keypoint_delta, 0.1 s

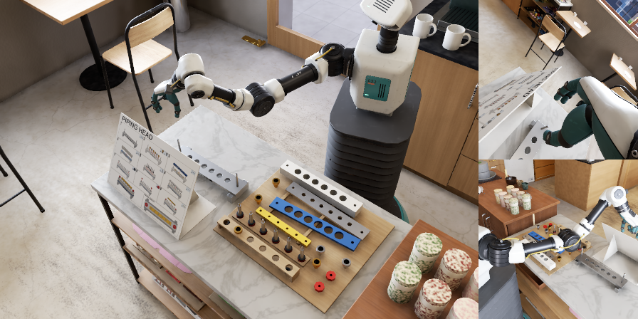R -306 1024 1213, -5 100 -6, -88 -2 47, 59, tips 15 9 125, 24 82 126, 6 85 125, -10 40 66, -21 39 60. Base. Camera 2160, -4 73 69, 100 6 0

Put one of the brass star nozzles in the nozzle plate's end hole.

R517505470486498488505500502t500505500i500499500m500498500r500500499l500500500 B500500500
